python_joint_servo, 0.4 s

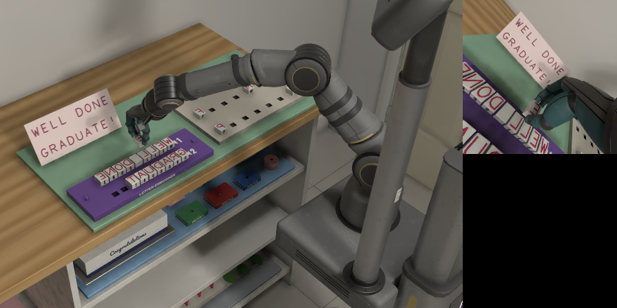R joints -27 36 12 80 -43 39 61, 555 290 84, 0 0 -100, 100 3 0, 24, tips 13 20 105, 17 56 105, 4 57 105. Torso joints 523. Base. Camera -519 987 1146, 55 -51 -66, -66 -75 3
arm.servo_j([-0.468, 0.636, 0.204, 1.391, -0.753, 0.689, 1.056])
arm.gripper.move(0.024)
arm.move_thumb(0.013, 0.020, 0.105)
arm.move_index(0.017, 0.056, 0.105)
arm.move_middle(0.004, 0.057, 0.105)
torso.move(0.523)
base.move(0.000, 0.000, 0.000)

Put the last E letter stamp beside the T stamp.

arm.servo_j([-0.706, 0.683, 0.184, 1.330, -0.810, 0.815, 1.266])
arm.gripper.move(0.009)
arm.move_thumb(0.014, 0.029, 0.103)
arm.move_index(0.018, 0.051, 0.105)
arm.move_middle(0.004, 0.054, 0.104)
